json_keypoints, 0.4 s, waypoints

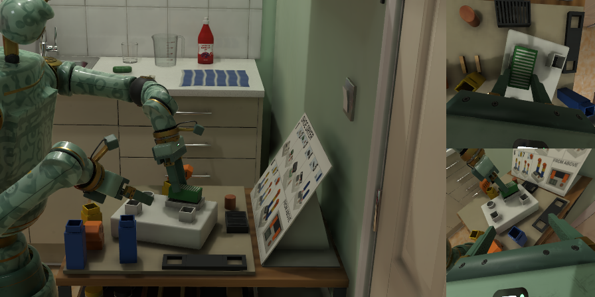R 501 -306 205, 41 71 -57, 86 -50 0, 110. L 570 -67 127, 26 -14 -95, -12 -99 11, 43. Base. Camera 868 -1567 794, -11 93 -35, 99 13 2
{"right": {"points": [451.2, -390.6, 273.7, 444.6, -272.9, 205.0, 556.9, -338.5, 204.8]}, "left": {"points": [538.0, -50.6, 241.7, 566.0, -98.2, 130.6, 573.3, -36.1, 123.6]}, "base": [0.0, 0.0, 0.000]}

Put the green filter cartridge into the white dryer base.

{"right": {"points": [451.1, -390.4, 273.8, 444.6, -272.7, 205.0, 556.8, -338.2, 205.0]}, "left": {"points": [535.5, -54.8, 236.3, 568.0, -92.6, 124.0, 574.4, -39.7, 120.7]}, "base": [-0.2, -0.2, 0.000]}
